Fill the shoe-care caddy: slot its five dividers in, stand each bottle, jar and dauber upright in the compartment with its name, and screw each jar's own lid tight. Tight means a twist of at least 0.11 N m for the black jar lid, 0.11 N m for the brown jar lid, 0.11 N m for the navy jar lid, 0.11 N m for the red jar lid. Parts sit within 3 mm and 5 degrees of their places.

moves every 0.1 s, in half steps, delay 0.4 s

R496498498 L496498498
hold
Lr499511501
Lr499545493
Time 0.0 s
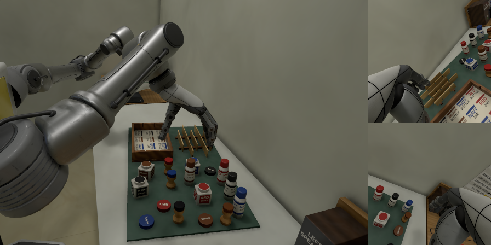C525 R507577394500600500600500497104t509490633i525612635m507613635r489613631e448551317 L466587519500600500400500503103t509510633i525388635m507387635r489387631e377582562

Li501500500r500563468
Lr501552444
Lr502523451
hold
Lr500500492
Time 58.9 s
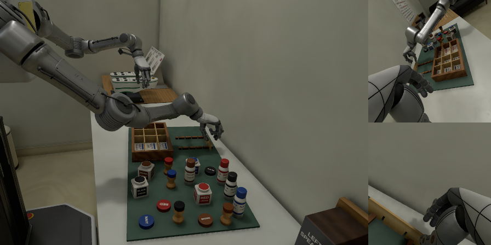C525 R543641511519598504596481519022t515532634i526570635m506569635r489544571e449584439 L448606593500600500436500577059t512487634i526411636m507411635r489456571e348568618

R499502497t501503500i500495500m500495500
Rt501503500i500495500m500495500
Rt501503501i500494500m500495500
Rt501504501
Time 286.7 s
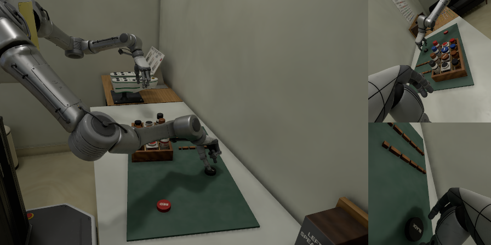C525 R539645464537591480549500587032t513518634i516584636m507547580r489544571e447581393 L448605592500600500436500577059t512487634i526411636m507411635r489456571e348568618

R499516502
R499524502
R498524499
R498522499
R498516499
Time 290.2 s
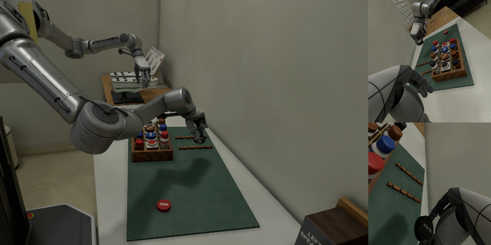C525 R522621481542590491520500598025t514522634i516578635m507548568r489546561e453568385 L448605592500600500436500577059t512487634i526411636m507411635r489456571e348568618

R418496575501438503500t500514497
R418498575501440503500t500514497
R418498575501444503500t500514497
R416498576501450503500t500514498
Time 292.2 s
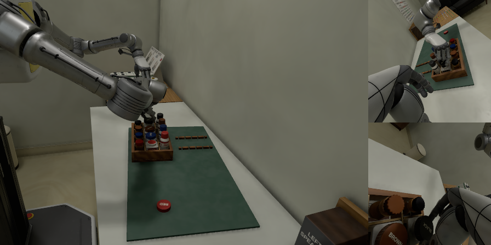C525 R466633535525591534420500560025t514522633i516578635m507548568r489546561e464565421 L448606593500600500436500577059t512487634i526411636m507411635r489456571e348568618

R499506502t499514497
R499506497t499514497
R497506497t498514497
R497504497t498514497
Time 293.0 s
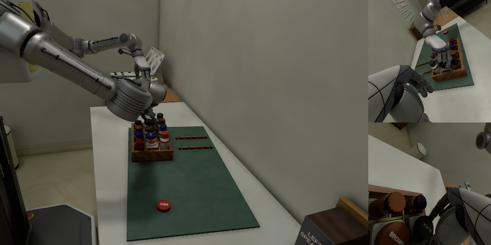C525 R466635537525591534420500560025t514522633i516578635m507548568r489546561e463566423 L448605593500600500436500577059t512487634i526411636m507411635r489456571e348568618

Rt498514498
R499500497500504500500t498514497i502486497
R498500499500524500500t498514497
R497502501500546500500t498514497
R495502502500564500500t498514497i502487497
R496502505501578498500t498514498
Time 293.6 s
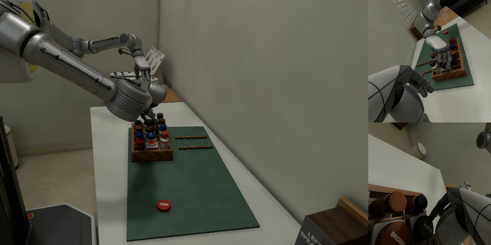C525 R466636536525591534420500561025t514522634i516578635m507548568r489546561e463566423 L448606593500600500436500577059t512487634i526411636m507411635r489456571e348568618

R498500506501592498500t498515498i502488498e384634516
R500500506503602497500t498514498
R501502504501608496500t498516497
R499502502501608496500t498515497
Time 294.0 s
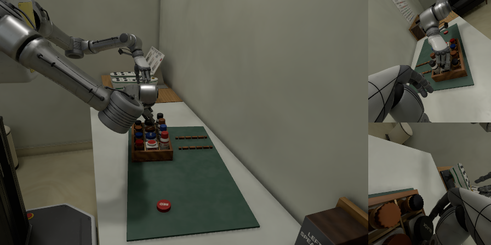C525 R467636537536591520451501587025t514521634i517577635m507548568r489546561e454580420 L448605592500600500436500577059t512487634i526411636m507411635r489456571e348568618

R499500502499600496500t498515497e402548597
R499500502499588496500t498515497
R501500503499576497500t498515497
R500500500499562497500t498514497e471494570
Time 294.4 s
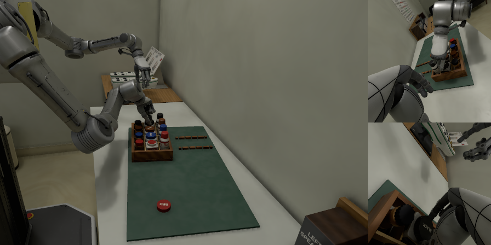C525 R468636537540591491522500598025t514521634i517577635m507548568r489546561e428603432 L448605593500600500436500577059t512487634i526411636m507411635r489456571e348568618

R498500499499538497500t499514497
Rt499515497
Rt499515497
Rt499515497
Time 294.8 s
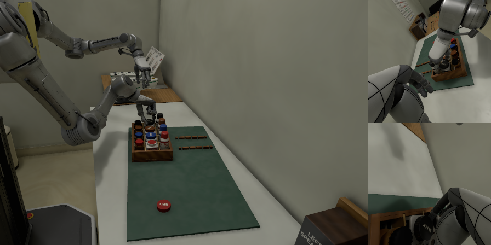C525 R467636536529591471569500572025t514521634i517577635m507548568r489546561e416605449 L448606593500600500436500577059t512487634i526411636m507411635r489456571e349568617

Rt499511498i501491498
Rt499504500i500497500e513494500
R499498497t500499500i500501500
hold
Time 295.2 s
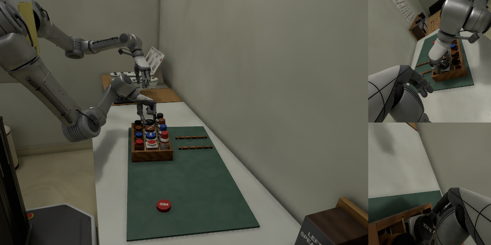C525 R467636536528591469574500567025t514521634i517577635m507548568r489546561e416605451 L448605592500600500436500577059t512487634i526411636m507411635r489456571e348568617

R499498497t500499500
Ri500501500
Rt499497500i500503500e510494501
R499496497t499496500i500507500m500499504r500499503
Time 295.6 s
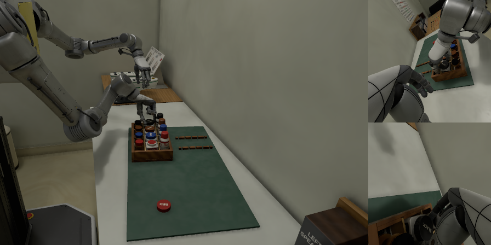C525 R467636536529591469574500567028t513519634i517578635m507548568r489546561e417604450 L448606593500600500436500577059t512487634i526411636m507411635r489456571e348568618

R501492498500496500500m500499507r500499506e521492495
R499486497500476500500t500499500m500498508r500499506e530492475
R498484495500454500500i499501500m500500507r500499506e540494448
R496488492502436501500m500500505r500499505e549490428
R494494492502422501500
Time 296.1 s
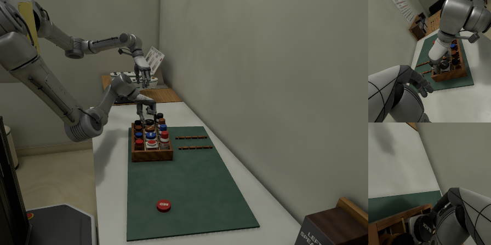C525 R467636536529591469573500568034t513516634i517584635m507547572r489545564e419603449 L448606593500600500436500577059t512487634i526411636m507411635r489456571e348568618

R494496492500408500500e566470411
R494498492499398502500m500500501e585448411
R497498490501394503500e607416419
R498496489503396503500
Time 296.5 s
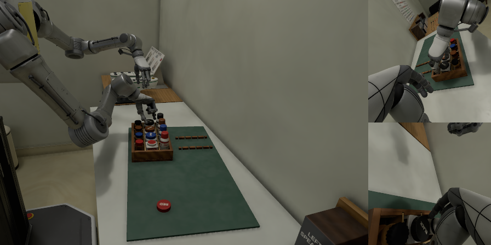C525 R467634536538590480546500589034t513516634i516585635m507547579r489544570e426602440 L448605593500600500436500577059t512487634i526411636m507411635r489456571e348568618

R500496489502402505500
R499496491501412504500
R503494492501426504500e585368524
R503494492501440504500
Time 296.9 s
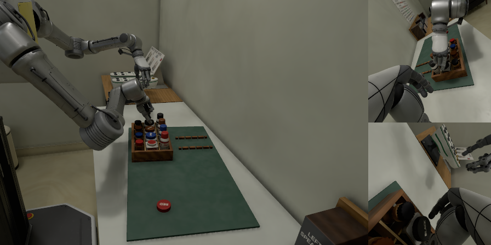C525 R467634536543590509477502597034t513516634i516585635m507547580r489544571e443592423 L448605593500600500436500577059t512487634i526411636m507411635r489456571e348568618

R500494494501464504500
hold
R497496497499496502500
hold
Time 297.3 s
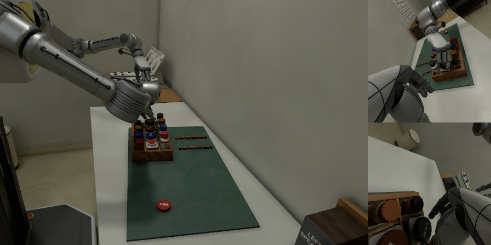C525 R466634536530590531427501568034t513516634i516585635m507547580r489544571e463566420 L448606593500600500436500577059t512487634i526411636m507411635r489456571e348568618

hold
R498506499t500501500i500498500
R497512501t501504500i500495500
R498514499i500495500
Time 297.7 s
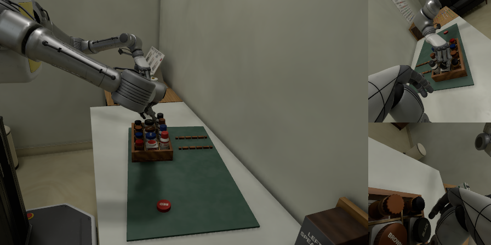C525 R466633536525591534420500559034t513516634i516585635m507547580r489544571e467559423 L448605592500600500436500577059t512487634i526411636m507411635r489456571e348568618

R499508497i500495500
R499504497t500503500i500495500
Ri500499500
Rt500499500i500498500
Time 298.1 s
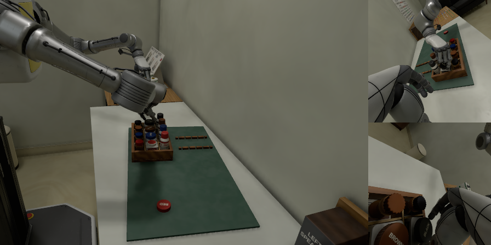C525 R466635536525591534420500559030t513518634i516582635m507547580r489544571e467559424 L448606593500600500436500577059t512487634i526411636m507411635r489456571e348568618

R499500497500504500500t500505499i501493499m500500499
R498502499500524500500t501511499i502487498m500500497r500500497
R496502501500546500500t501514498i502484497m500500496
R491500501501564498500t500513498r500500497
R492500504501578498500t501515498i501484497m500500497r500500497
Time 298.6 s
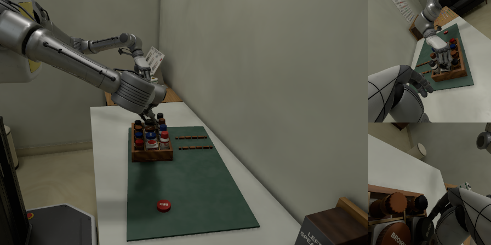C525 R466636536525591534420500559028t513520634i516581636m507547580r489544571e466560424 L448605593500600500436500577059t512487634i526411636m507411635r489456571e348568618

R494500506503592499500t501515497i501485497m500500497r500500497e383650507
R495500507503604499500t501515497m500500497r500500497
R498500506501608496500t501515497m500500497r500501497
R500500506499608496500t501515497i502486497m500500497r500501497
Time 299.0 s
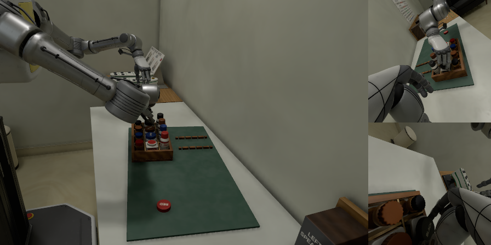C525 R466636537535591523444501583026t514521634i516578635m507547576r489544568e457576420 L448606593500600500436500577059t512487634i526411636m507411635r489456571e348568618

R500500506499600496500t501515497m500500497r500501497
R501498504499590496500t501515497m500500497e423528598
R501498503499574497500t501516497m500501498r500501498
R502500501499562497500t501516497m500501498e473494571
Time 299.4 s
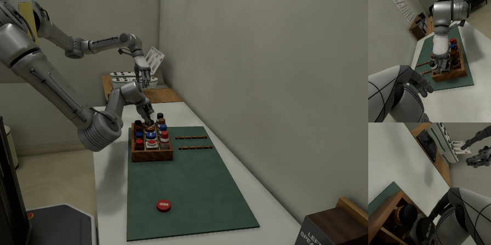C525 R466636537541591499503500600026t514520634i516577635m507547573r489544564e437597426 L448605593500600500436500577059t512487634i526411636m507411635r489456571e348568618

R500498500499538497500t501515497m500502499
R498498499t501515497
Rt501516497
Rt501516497
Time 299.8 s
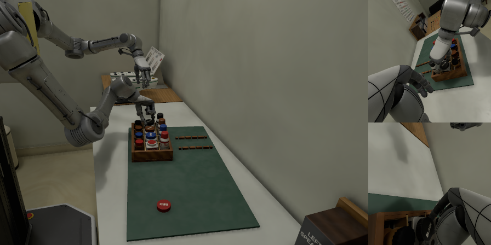C525 R466637537531591473566500575026t514520634i516577635m507547569r489546560e419604448 L448606593500600500436500577059t512487634i526411636m507411635r489456571e349568618

Rt501512498i502489498
Rt500504500i500496500
R499496497t500499500i499500500
Ri500501500
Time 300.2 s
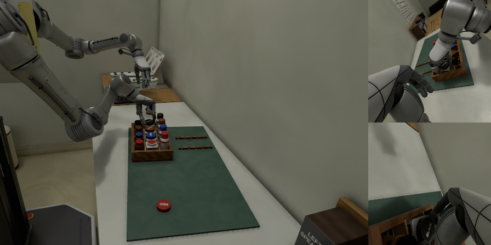C525 R466637537528591469574500568027t514521634i516578635m507549568r489546560e419603450 L448606592500600500436500577059t512487634i526411636m507411635r489456571e348568617

Rt500499500
Ri501500500
Rt500497500i500502500
R499496497t499496500i500506500m500499503r500499503
R499492497500496500500m500498507r500499506
R497486497500478500500t500499500m500498508r500499507
R496484494500454500500t500501500i500501500m500499508r500499506e537496450
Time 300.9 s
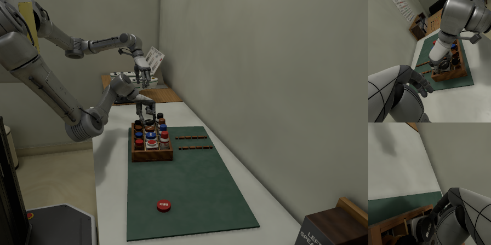C525 R466636537529591469574500568030t513518634i516580636m507549568r489546560e419603450 L448606593500600500436500577059t512487634i526411636m507411635r489456571e348568618

R494488492500434500500m500500505r500499505e551490427
R495494490500422500500e564480415
R495498490502410501500m500500501e580464407
R498498489501398503500m500500501r500500501
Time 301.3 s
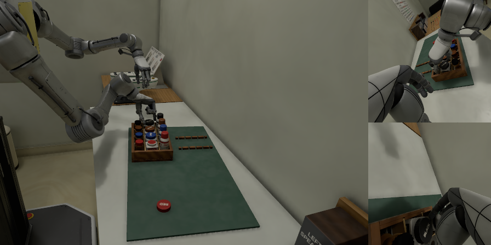C525 R466634537533590473562500578035t513515634i516586636m507547577r489544568e422603445 L448606593500600500436500577059t512487634i526411636m507411635r489456571e348568618

R498496487501394503500
R500496487501396503500
R500496489501402504500
R504496489501414504500
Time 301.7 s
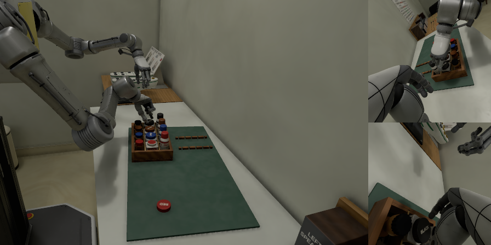C525 R466634537543590497504501600034t513516634i516586636m507547580r489544571e438596427 L448605592500600500436500577059t512487634i526411636m507411635r489456571e348568618

R506496489501426504500
R505496491501440504500
R504494495501464504500
hold
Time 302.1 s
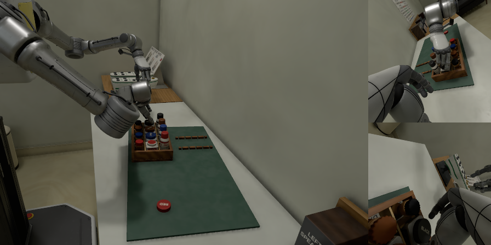C525 R465634536536590525440502580034t513516634i516586636m507547580r489544571e461571419 L448606593500600500436500577059t512487634i526411636m507411635r489456571e348568618

hold
hold
R499504497i500498500
R499512497t500504500i500495500
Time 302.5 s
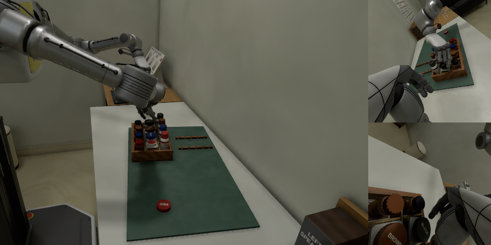C525 R466633536526590535420500560034t513516634i516586636m507547580r489544571e469555424 L448606593500600500436500577059t512487634i526411636m507411635r489456571e348568618

R499514497i500495500
R499508497i500494500
Rt500503500i500497500
R497500497t500503500i500499500
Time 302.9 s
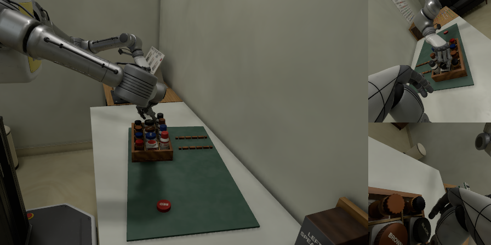C525 R466635536525591534420500560032t513517634i516584636m507547580r489544571e468556425 L448606593500600500436500577059t512487634i526411636m507411635r489456571e348568618

Rt500499500i500497500
R499500497500504500500t500505499i501491498m500500499r500500499
R498502499500524500500t501511498i502486497m500500497r500500497
R496502501500546500500t501515498i502485497m500500496e471560475
R490500503500564500500t501514497r500500497
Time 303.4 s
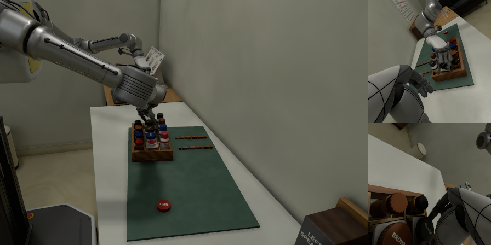C525 R466636536525591534420500560028t514520634i516581636m507547580r489544571e468556425 L448605593500600500436500577059t512487634i526411636m507411635r489456571e348568618

R490500503501576498500t501515497m500500497r500500497
R494500506503592499500t501515497m500500497r500500497
R497500508503602497500t501515498m500500497r500500497
R497500508501608496500t501515498m500500497r500501497
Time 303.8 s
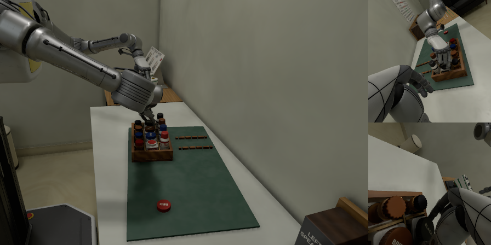C525 R466636536531591527434500575026t514520634i517577635m507547576r489544568e463567421 L448605593500600500436500577059t512487634i526411636m507411635r489456571e348568618

R499500508499608496500t501515498m500500497r500501497
R500500506501600496500t501515497m500500497r500501497
R501500504501588496500t501515497m500501497
R501500503499576497500t501515497r500501498
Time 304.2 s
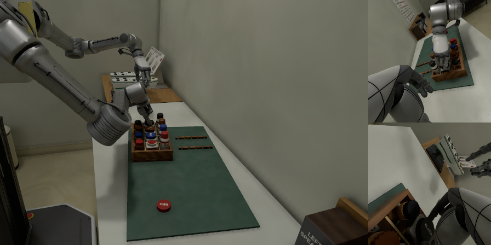C525 R466636537541591503493500600026t514520634i517577635m507547573r489544565e439595426 L448605593500600500436500577059t512487634i526411636m507411635r489456571e348568618

R499500502499562497500t501515498m500501498
R497498501499536497500t501515498m500501499r499501499e483496549
R498498499499514497500t501515498
Rt501514497i501486497
